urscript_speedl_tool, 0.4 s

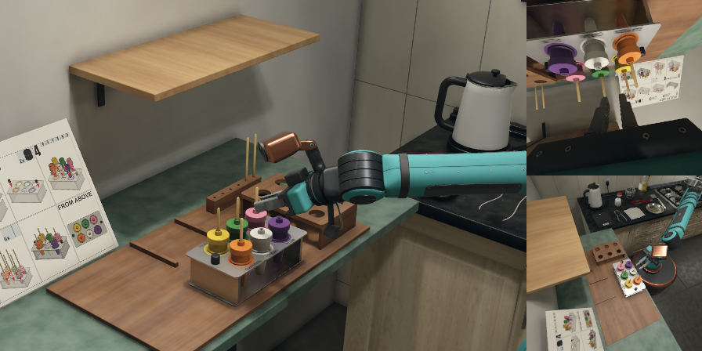R 36 796 1526, -77 49 41, -47 0 -88, 18. Camera 1885, 2 43 90, 100 -4 0

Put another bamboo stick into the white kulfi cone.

speedl(in_tool([-0.048, -0.238, 0.085, 0.05, 0.01, 0.03]), a=5)
rq_move(203)
